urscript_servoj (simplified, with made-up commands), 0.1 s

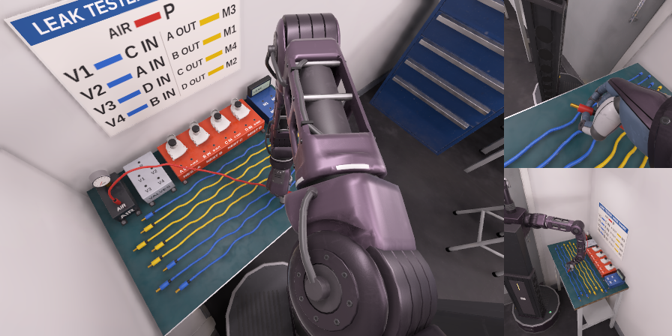R joints 36 95 -129 94 3 34 26, 14 -403 865, -31 4 -95, 45 89 -11, 1, tips 14 28 90, 16 46 91, 6 37 53, -8 34 48, -17 31 46. Torso joints 797. Base. Camera 168 -174 1525, -8 -44 -89, -99 10 4
servoj([0.6323, 1.6654, -2.2555, 1.6481, 0.0462, 0.5965, 0.4592])
rq_move(251)
set_thumb([0.014, 0.028, 0.090])
set_index([0.016, 0.046, 0.091])
set_middle([0.006, 0.037, 0.053])
set_ring([-0.008, 0.034, 0.048])
set_little([-0.017, 0.031, 0.046])
set_torso([0.797])
set_base([0.000, 0.000, 0.0000])

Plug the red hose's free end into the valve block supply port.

servoj([0.5451, 1.8410, -2.0642, 1.8164, 0.0887, 0.5159, 0.4366])
rq_move(255)
set_thumb([0.018, 0.050, 0.075])
set_index([0.020, 0.026, 0.076])
set_ring([-0.008, 0.035, 0.048])
set_little([-0.016, 0.031, 0.046])
set_torso([0.796])
set_base([0.000, 0.000, -0.0002])
